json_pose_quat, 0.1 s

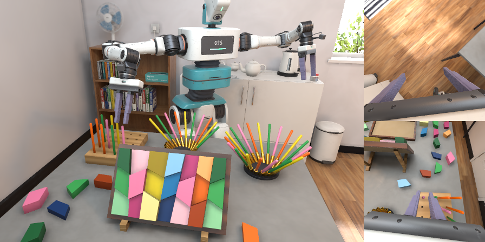R 421 -599 204, 32 -28 -91, -65 -76 0, 28. L 387 451 291, 24 9 -97, 34 -94 0, 128. Base. Camera 1362 -763 598, -84 38 -39, 41 91 1
{"right": {"position": [0.421, -0.599, 0.204], "rotation": [0.076, 0.916, -0.337, 0.204], "gripper": 0.028}, "left": {"position": [0.387, 0.451, 0.291], "rotation": [0.023, -0.976, -0.173, -0.129], "gripper": 0.128}, "base": [0.000, 0.000, 0.000]}

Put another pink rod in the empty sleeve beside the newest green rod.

{"right": {"position": [0.421, -0.598, 0.175]}, "left": {"position": [0.387, 0.452, 0.291]}}
